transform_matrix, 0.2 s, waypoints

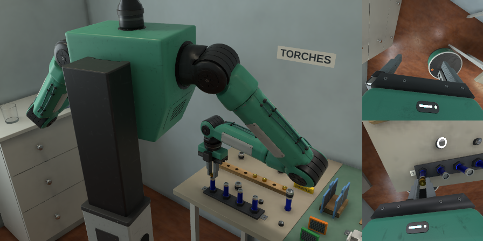R 277 -158 877, 0 0 -100, -25 -97 0, 18. L 453 479 993, 0 0 -100, 0 -100 0, 110. Base. Camera -763 -580 1661, 79 42 -44, 45 -89 -4
right matrix: 0.969 -0.246 0.004 0.277 -0.246 -0.969 0.002 -0.158 0.004 -0.003 -1.000 0.877; gripper: 0.018
left matrix: 1.000 0.000 -0.002 0.453 0.000 -1.000 -0.002 0.479 -0.002 0.002 -1.000 0.993; gripper: 0.110
base: 0.000 0.000 0.000

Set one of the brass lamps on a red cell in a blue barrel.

right matrix: 0.969 -0.246 0.004 0.276 -0.246 -0.969 0.003 -0.160 0.004 -0.004 -1.000 0.876; gripper: 0.013
left matrix: 1.000 0.000 -0.003 0.453 0.000 -1.000 -0.002 0.479 -0.003 0.002 -1.000 0.993
